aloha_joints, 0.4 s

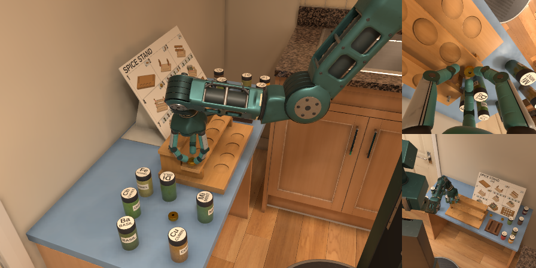R joints 5 23 75 -40 -97 -94, 502 -109 95, 0 0 -100, 12 99 0, 28, tips 0 -30 157, 17 10 155, -14 8 152. Torso joints 829. Base. Camera 446 626 680, 3 -82 -57, -100 -2 -3
[0.090, 0.403, 1.313, -0.703, -1.700, -1.643, 0.19, 0.000, -0.030, 0.157, 0.017, 0.010, 0.155, -0.014, 0.008, 0.152, 0.829, 0.000, 0.000, 0.000]

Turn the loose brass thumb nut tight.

[0.154, 0.235, 1.569, -0.413, -1.243, -2.494, 0.19, 0.000, -0.030, 0.157, 0.016, 0.010, 0.154, -0.015, 0.009, 0.152, 0.829, 0.000, 0.000, 0.000]
